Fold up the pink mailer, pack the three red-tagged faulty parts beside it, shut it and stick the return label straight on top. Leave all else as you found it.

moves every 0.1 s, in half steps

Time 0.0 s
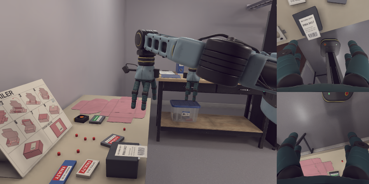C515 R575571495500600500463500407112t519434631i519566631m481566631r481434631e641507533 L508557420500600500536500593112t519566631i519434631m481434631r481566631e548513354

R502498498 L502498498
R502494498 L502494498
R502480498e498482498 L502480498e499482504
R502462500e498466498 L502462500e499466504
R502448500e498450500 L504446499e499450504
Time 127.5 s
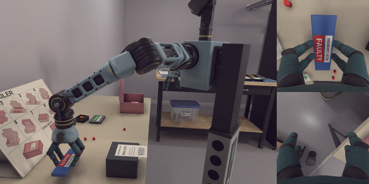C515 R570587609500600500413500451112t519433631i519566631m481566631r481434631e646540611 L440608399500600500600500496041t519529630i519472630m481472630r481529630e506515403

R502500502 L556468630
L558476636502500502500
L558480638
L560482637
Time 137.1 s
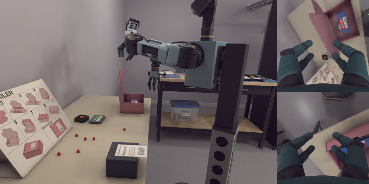C515 R534587601500600500450500413044t519470631i519530632m481530631r481471631e605548624 L480528576475596513583528452046t519531631i519468631m481468631r481532631e499506499

B505444563
B506440568
B507437571
B507436572
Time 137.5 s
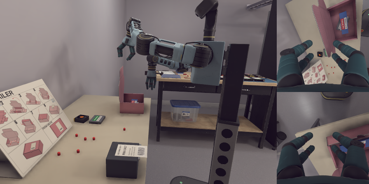C515 R528587608500600500467500405044t519470631i519530632m481530631r481471631e593548643 L479528573473596509591528469046t519531631i519468631m481468631r481532631e512506501

B507437571
B506440568
B505445563
B504451556
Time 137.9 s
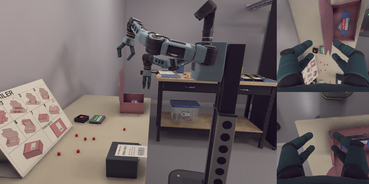C515 R520587614500600500486500401044t519470631i519530632m481530631r481471631e577548661 L479528571472596503595528487046t519531631i519468631m481468631r481532631e525506506

B504458547
B503467538
B502476527
B501487515
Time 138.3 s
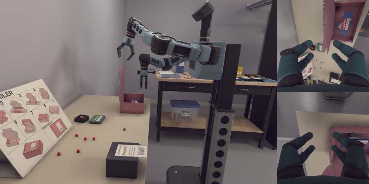C515 R515587616500600500497500400044t519470631i519530632m481530631r481471631e566548670 L478528569472596500596528498046t519531631i519468631m481468631r481532631e532506509

hold
hold
hold
hold
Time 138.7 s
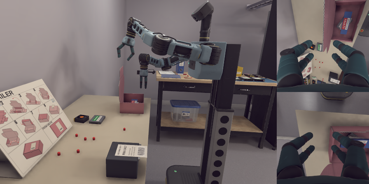C515 R514587616500600500499500400044t519470631i519530632m481530631r481471631e565548671 L479528568472596500596528499046t519531631i519468631m481468631r481532631e533506510

hold
hold
hold
hold
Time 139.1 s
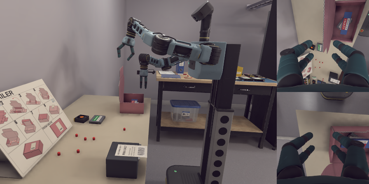C515 R514587616500600500499500400044t519470631i519530632m481530631r481471631e565548671 L478528569472596500596528499046t519531631i519468631m481468631r481532631e533506510

hold
R480508481488500500500 L501534504500502500500
R459518465478500500500 L498564511500504500500
R442528452467502500500 L496566513
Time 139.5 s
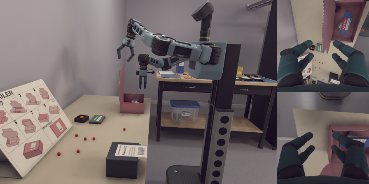C515 R512588614500600496499496400044t519470631i519530632m481530631r481471631e564549670 L478532569472596500596528498046t519531631i519468631m481468631r481532631e532508510

R438530448465502500500 L497542507
R454522460472502501500
hold
R492502489
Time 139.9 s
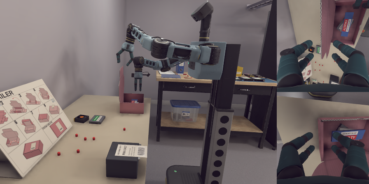C515 R504592608501598481498481402044t519470631i519530632m481530631r481471631e562552665 L477537570472596500596528498046t519531631i519468631m481468631r481532631e532511510

hold
hold
hold
hold
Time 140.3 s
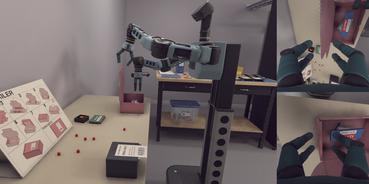C515 R503592607500598479498479402044t519470631i519530632m481530631r481471631e562552665 L478537570472596500596528497046t519531631i519468631m481468631r481532631e532511510

hold
R504532497t500502500i500496499m500497500r500503500 L500516498500500502500t500496500i500505500m500505500r500495500
R504564497t500508499i500487497m500488498r500511498 L495532497501500506500i500510500m500510500r500490500
R504574497t500505500i500494499m500495500r500504500 L491546498501500508500t500496500i500505500r500495500
